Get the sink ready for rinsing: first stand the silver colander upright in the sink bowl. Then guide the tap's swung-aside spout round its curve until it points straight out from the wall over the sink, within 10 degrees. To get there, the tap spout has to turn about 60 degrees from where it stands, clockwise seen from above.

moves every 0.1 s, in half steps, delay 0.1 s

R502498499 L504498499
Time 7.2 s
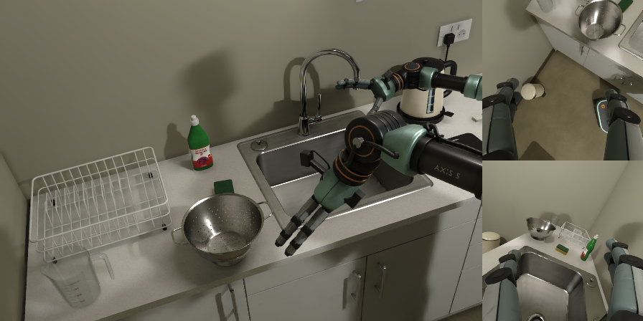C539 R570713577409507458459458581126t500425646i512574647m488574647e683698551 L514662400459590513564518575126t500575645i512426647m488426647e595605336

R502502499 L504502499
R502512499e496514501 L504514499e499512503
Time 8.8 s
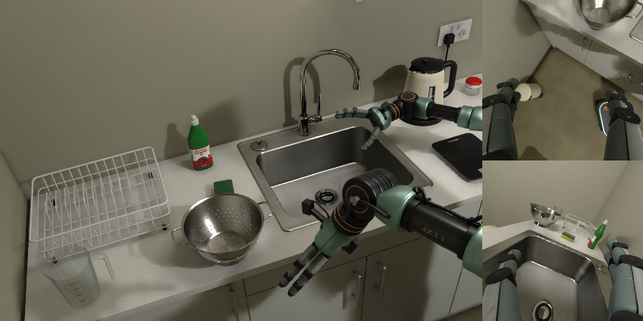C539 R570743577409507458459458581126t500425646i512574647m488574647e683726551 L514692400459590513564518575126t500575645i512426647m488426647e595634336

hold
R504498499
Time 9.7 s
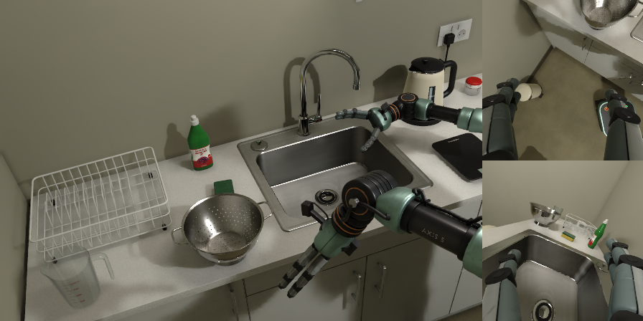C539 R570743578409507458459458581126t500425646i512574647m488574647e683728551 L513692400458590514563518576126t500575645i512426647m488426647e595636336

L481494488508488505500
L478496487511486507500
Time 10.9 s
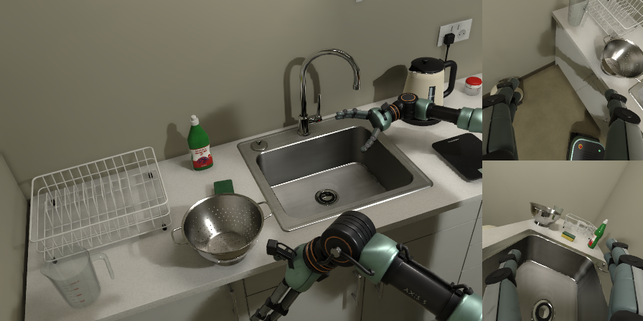C539 R570743577409507458459458581126t500425646i512574647m488574647e683728551 L492695390443578523526491596126t500575645i512426647m488426647e590668333

L460542502528468496500
L463546509528468494500
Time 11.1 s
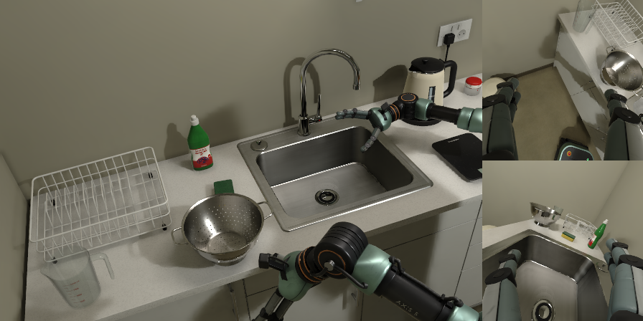C539 R570743577409507458459458581126t500425646i512574647m488574647e683728551 L486700389440576524513479597126t500575645i512426647m488426647e587681338

L465550521527470492500
L469554531526472490500
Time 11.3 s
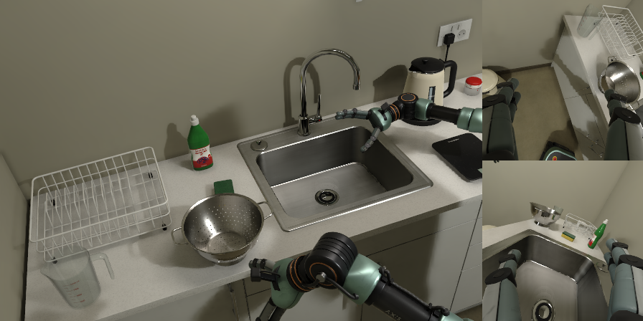C539 R570743577409507458459458581126t500425646i512574647m488574647e683728551 L482705390439575526502469595126t500575645i512426647m488426647e585690344

L471558543526472490500
L475558554526474488500
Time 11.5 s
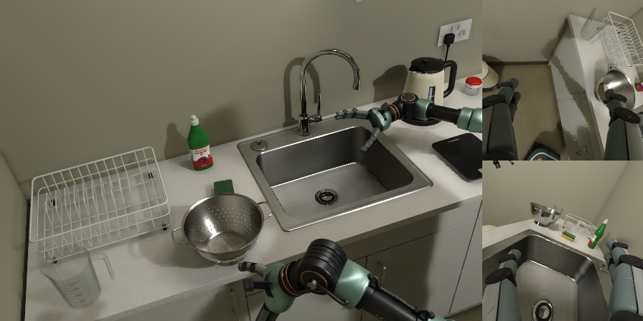C539 R570743577409507458459458581126t500425646i512574647m488574647e683728551 L479711394440575527492460591126t500575645i512426647m488426647e582697351

L479558565525476487500
L485554574522478485500
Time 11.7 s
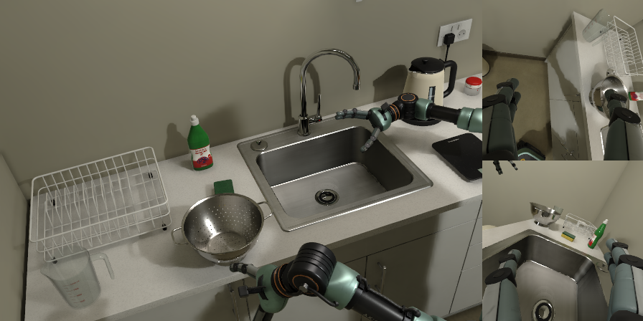C539 R570743577409507458459458581126t500425646i512574647m488574647e683728551 L476717400441575529481453586126t500575645i512426647m488426647e580704359

L490552583520480484500
L496548593519482482500
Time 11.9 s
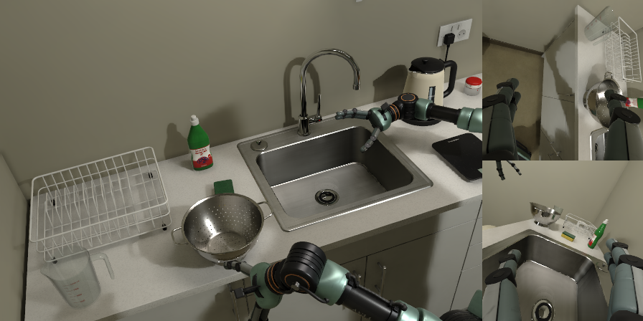C539 R570743577409507458459458581126t500425646i512574647m488574647e683728551 L474723407443576530472448580126t500575645i512426647m488426647e577709368

L500540598517484483500
L505536600515486484500
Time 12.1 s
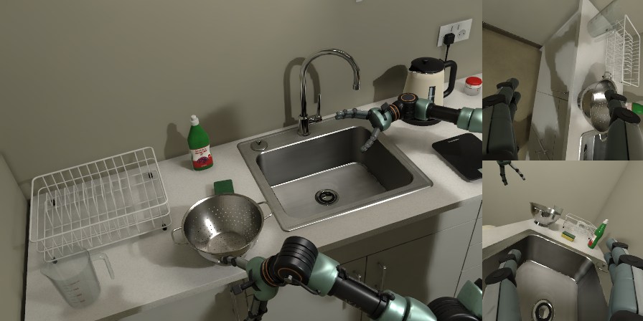C539 R570743577409507458459458581126t500425646i512574647m488574647e683728551 L474728417446578532464444575126t500575645i512426647m488426647e576712378

L510530601513490484500
L513524600513492483500
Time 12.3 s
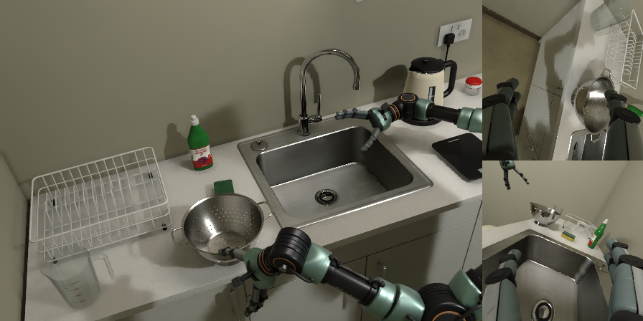C539 R570743578409507458459458581126t500425646i512574647m488574647e683728551 L474732428449579534457443570126t500575645i512426647m488426647e575714387

L516518596510492486500
L518514594508494486500
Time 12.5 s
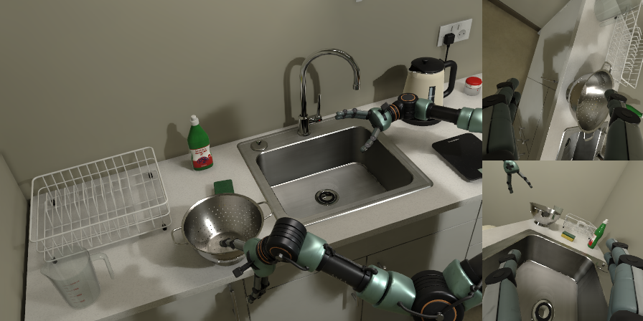C539 R570743578409507458459458581126t500425646i512574647m488574647e684728551 L475734438453581536452443566126t500575645i512426647m488426647e574714395

L520510589507496489500
L522504582507496489500
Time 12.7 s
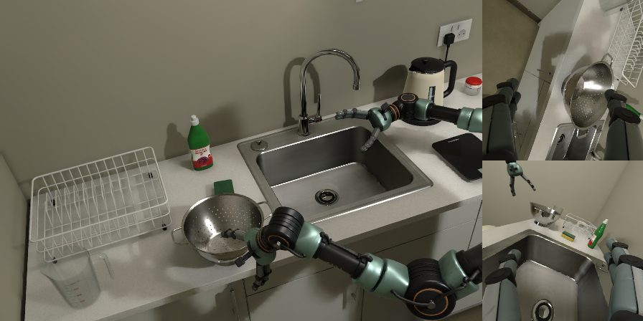C539 R570743578409507458459458581126t500425646i512574647m488574647e684728551 L476736445455582536449443564126t500575645i512426647m488426647e574714399

L521502569505496490500
L520500559504498492500
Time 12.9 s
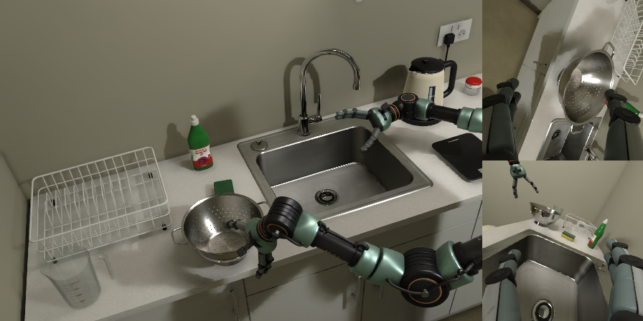C539 R570743578409507458459458581126t500425646i512574647m488574647e684728551 L479737456458583538445444562126t500575645i512426647m488426647e574714408

L518498549502498495500
L514498538502500495500
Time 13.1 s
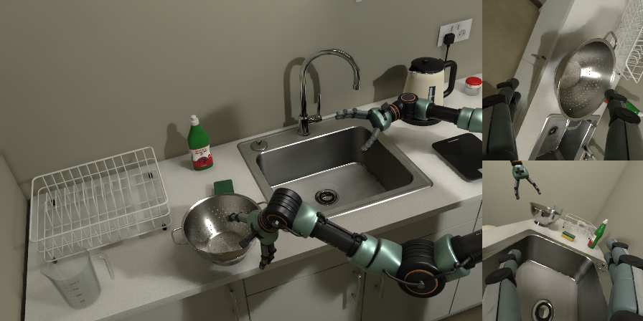C539 R570743578409507458459458581126t500425646i512574647m488574647e684728551 L481737462460583538443445561126t500575645i512426647m488426647e574713412

L510498526
L507498512501500497500
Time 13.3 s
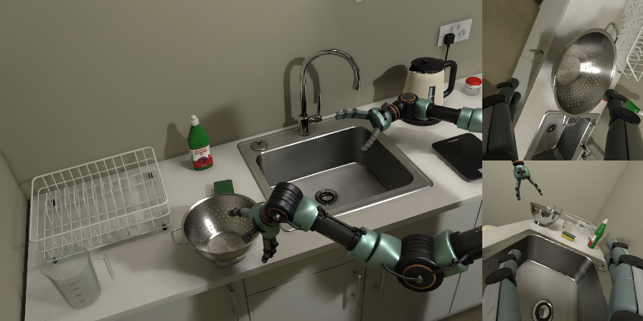C539 R570743578409507458459458581126t500425646i512574647m488574647e684728551 L482737466462584539442445561126t500575645i512426647m488426647e574713415

L505498502
hold
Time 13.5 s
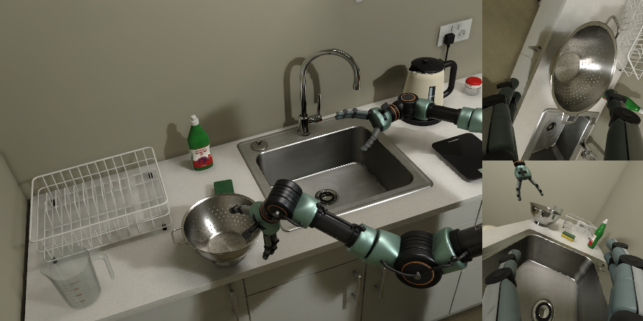C539 R570743578409507458459458581126t500425646i512574647m488574647e684728551 L482737467462584539441446560126t500575645i512426647m488426647e574713415

hold
hold
hold
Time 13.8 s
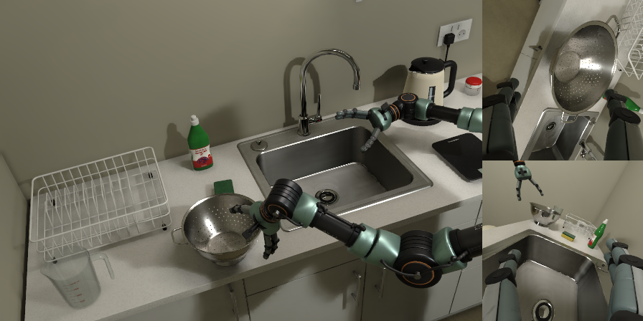C539 R570743578409507458459458581126t500425646i512574647m488574647e684728551 L482737467462584539441446560126t500575645i512426647m488426647e574713415

hold
L503496497
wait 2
